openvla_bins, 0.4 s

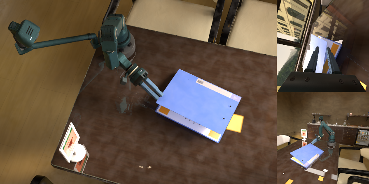R 87 16 1705, 73 69 2, -44 43 79, 26. Camera 1619, -5 -44 -89

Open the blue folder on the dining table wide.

131 110 114 96 117 113 83
